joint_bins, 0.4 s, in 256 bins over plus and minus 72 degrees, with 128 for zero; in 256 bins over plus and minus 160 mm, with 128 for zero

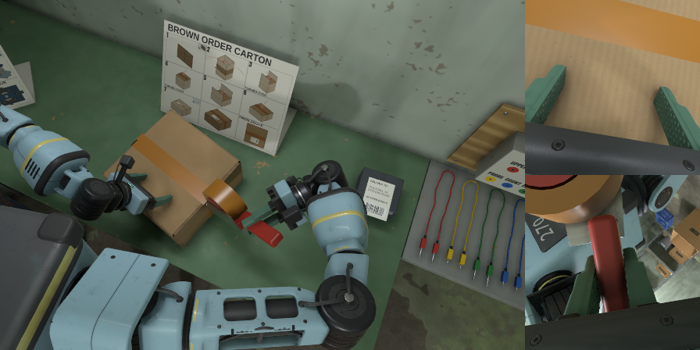R joints 65 81 -76 92 -30 108 1, 247 -387 242, -60 77 -24, -26 -47 -85, 22. L joints 92 1 -109 117 -143 79 98, 331 -105 142, 52 -29 -81, -49 -87 0, 88. Torso joints 504. Base. Camera 23 -460 1054, 40 8 -91, 19 -98 0

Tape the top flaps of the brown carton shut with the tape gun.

136 126 120 129 125 125 135 0 128 128 128 128 128 128 128 204 127 128 128 128
